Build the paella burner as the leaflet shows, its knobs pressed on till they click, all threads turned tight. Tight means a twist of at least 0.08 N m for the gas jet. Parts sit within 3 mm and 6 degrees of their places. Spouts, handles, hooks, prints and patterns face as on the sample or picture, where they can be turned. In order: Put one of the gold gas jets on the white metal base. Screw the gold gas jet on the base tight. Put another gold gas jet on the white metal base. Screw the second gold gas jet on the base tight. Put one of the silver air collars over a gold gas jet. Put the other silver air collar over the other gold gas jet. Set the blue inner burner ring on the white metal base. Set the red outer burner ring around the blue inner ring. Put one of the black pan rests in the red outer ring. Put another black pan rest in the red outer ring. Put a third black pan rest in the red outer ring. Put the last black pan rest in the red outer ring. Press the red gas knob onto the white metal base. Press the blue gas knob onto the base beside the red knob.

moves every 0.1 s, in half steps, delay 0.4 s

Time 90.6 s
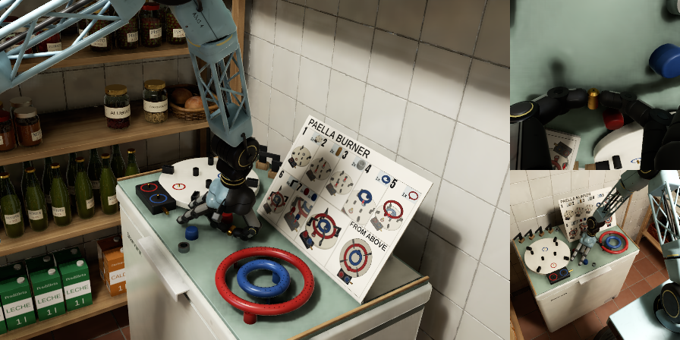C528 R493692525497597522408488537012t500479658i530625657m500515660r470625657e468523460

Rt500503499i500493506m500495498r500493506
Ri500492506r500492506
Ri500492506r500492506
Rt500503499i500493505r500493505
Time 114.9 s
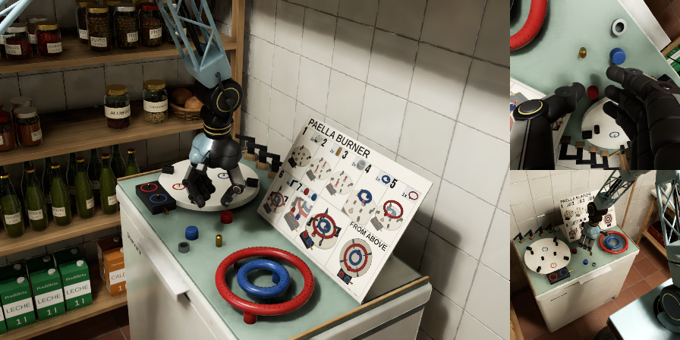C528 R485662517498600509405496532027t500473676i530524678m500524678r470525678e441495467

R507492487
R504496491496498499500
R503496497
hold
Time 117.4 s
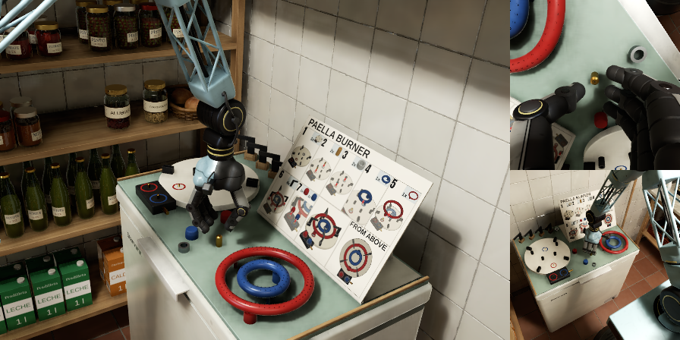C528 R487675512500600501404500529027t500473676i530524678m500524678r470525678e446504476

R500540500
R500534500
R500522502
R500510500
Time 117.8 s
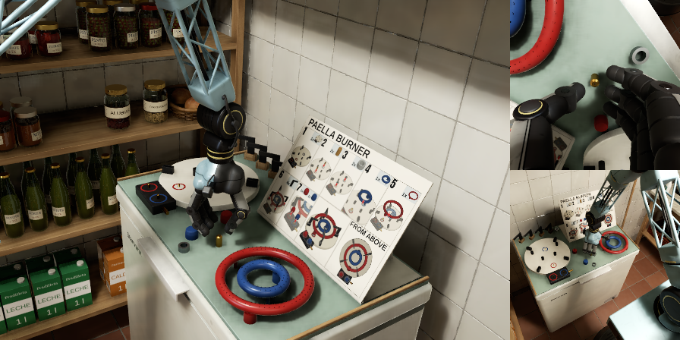C528 R487680512500600500404500529027t500473676i530524678m500524678r470525678e448507479

hold
hold
R500500502
hold
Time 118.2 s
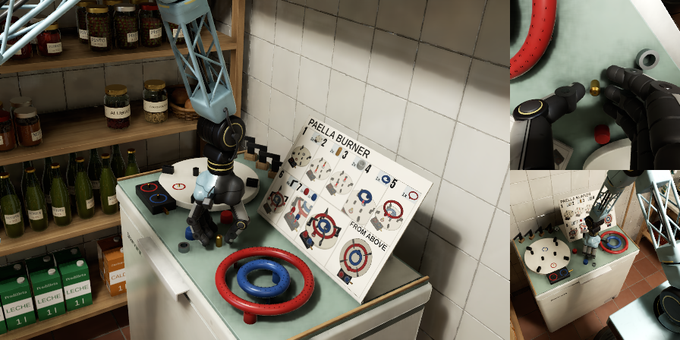C528 R487685512500600500404500529027t500473676i530524678m500524678r470525678e450511481

hold
hold
Rt500504500i500497500m500497500r500497500
Rt500505500i500494500m500493500r500494500
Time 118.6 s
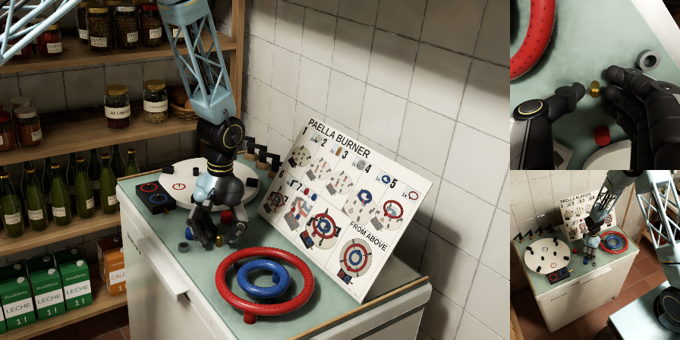C528 R487686512500600500404500529027t500473676i530524678m500524678r470525678e450511481

Rt500505500i500496500m500495500r500491500
Rt500505500i500496500m500495500r500496500
Rt500505500i500496500m500495500r500495500
Rt500505500i500496500
Rt500502499i500501500m500499500r500499500
Rt500505497i500500499m500498498r500499499
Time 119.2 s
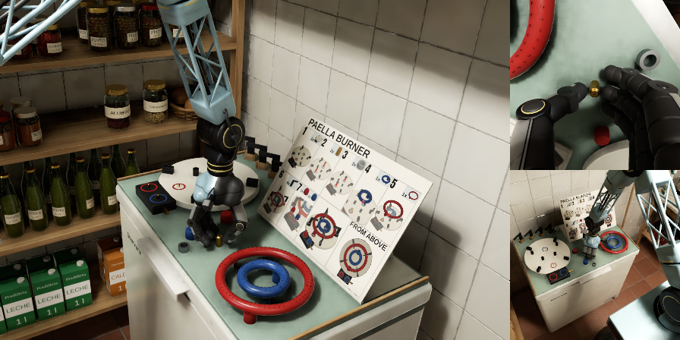C528 R487686512500600500404500529017t500478676i530519678m500519678r470518678e450511481

Rt500508497i500498499m500496498r500498499
Rt500508497m500495498r500497499
Ri500497499m500493498
Rm500492497r500498499
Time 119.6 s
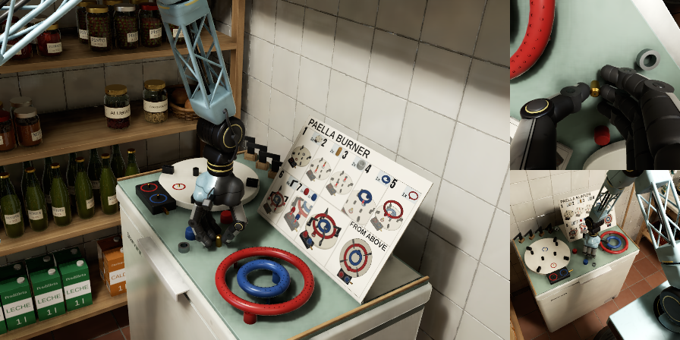C528 R487686512500600500404500529013t500482676i530517678m500518678r470515678e450511481

Rm500491497
Ri500499500
Rr500499500
R500498500
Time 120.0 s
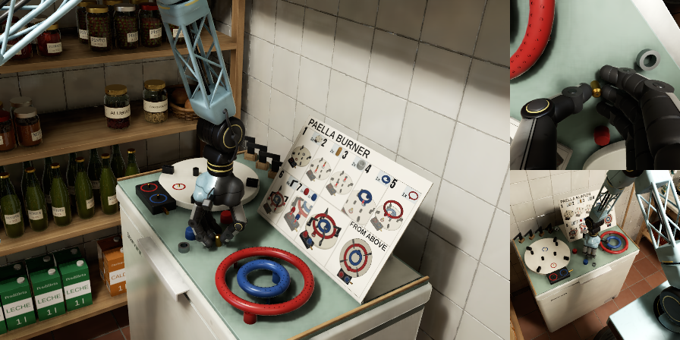C528 R487686512500600500404500529011t500484675i530514676m500518678r470512676e450511481

R500492500
R500484500
R497472503500498500500
R493462511500496500500
R485452529500488500500
R473450547500480500500
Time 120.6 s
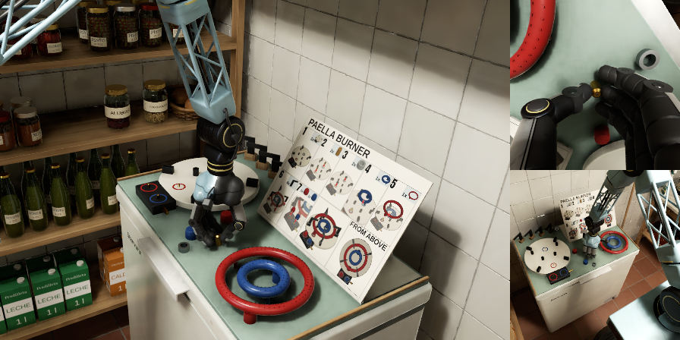C528 R487684512500600500404500529011t500484675i530513676m500518678r470511676e450510480

R461452571500470500500
R450458589500464502500e460480530
R446468598500460502500
R443478604500458500500
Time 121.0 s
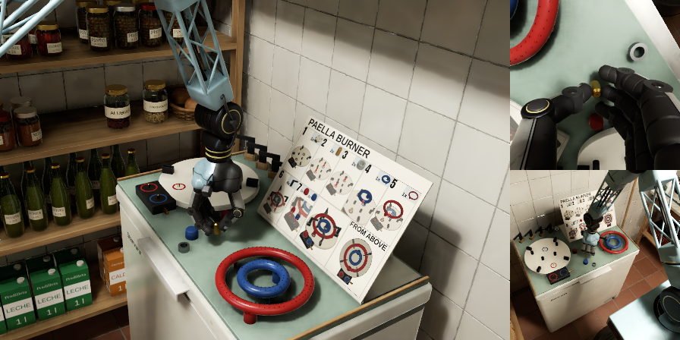C528 R484676517500600500402500521011t500484675i530513676m500518678r470511676e445504479

R445490604500456500500
R442500606500456500500
R444510606500456500500
R443516604502458500500
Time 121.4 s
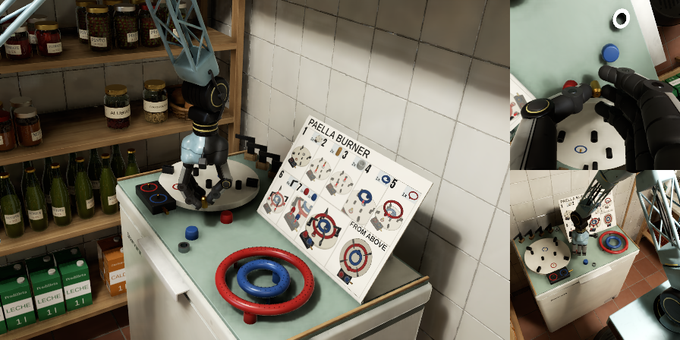C528 R472668538500600500400500491011t500484675i530513676m500518678r470511676e437501486

R448520592502462500500
R455520580502466500500e489532547
R468516558500476500500
R479508538500484500500t500505499i500499500m500490497
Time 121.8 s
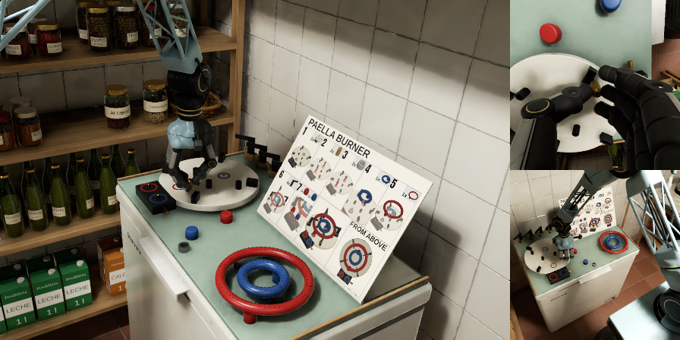C528 R461671559500600500408500462011t500484675i530513676m500518678r470511676e435506496

R492502519
R499500504502498500500
hold
hold
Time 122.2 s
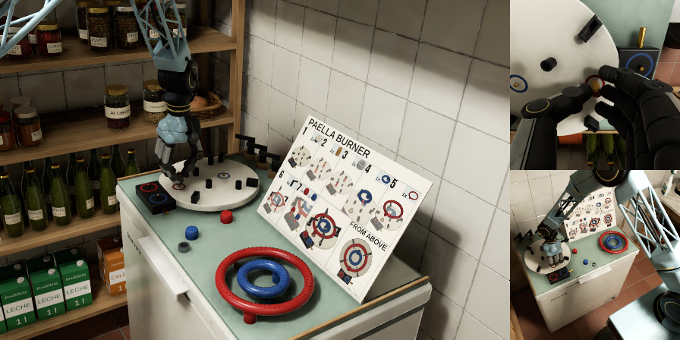C528 R455673569500600499414499449011t500484675i530513676m500518678r470511676e433511504

hold
hold
R500502498
R500504498
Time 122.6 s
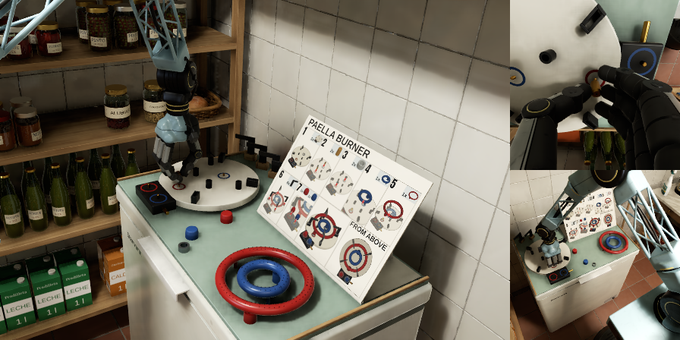C528 R455673570500600500415500448011t500484675i530512676m500518678r470511676e433512504

R500506498
R499508498
R499512498t500506498i500499500m500489496r500499500
R500514498
R500512500
R500508500
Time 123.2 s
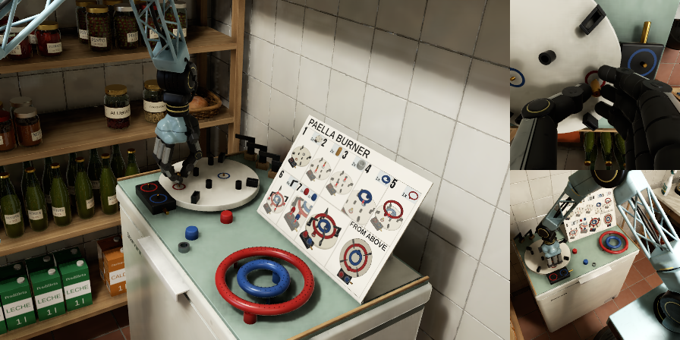C528 R455675570500600500415500448011t500484675i530512676m500518678r470511676e433512504

hold
hold
hold
R500502500
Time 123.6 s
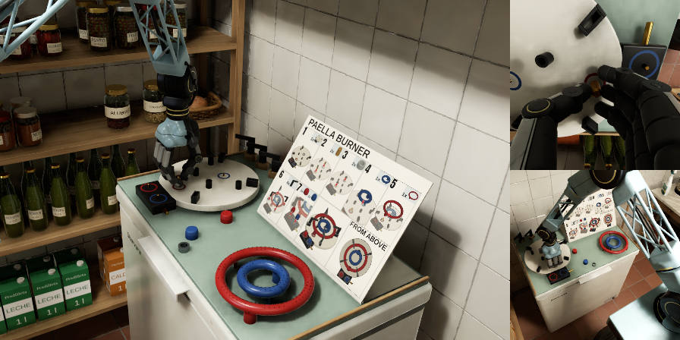C528 R455677569500600500415499448011t500484675i530511676m500518678r470510676e434514505

hold
Rt500505498
R499502498t500507498m500491497
hold
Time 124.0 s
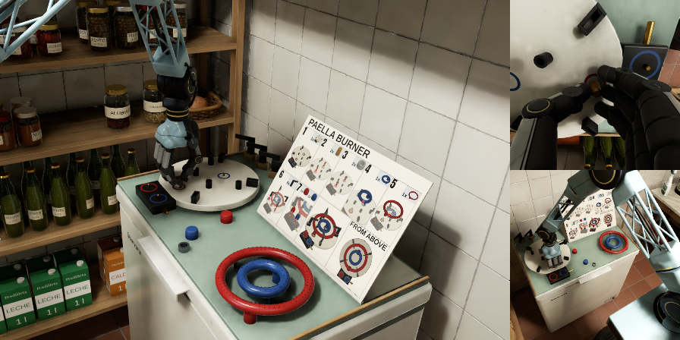C528 R455677569500600500415500448011t500484675i530511676m500518678r470510676e434514505

hold
R500502498
R502502499500508500500
R502502499500534500500t500506498i500501501
R502502499500566500500t500505498m500492498r500501501
R503502497500594500500m500493498
R503502497500612500500t500504499i500501500
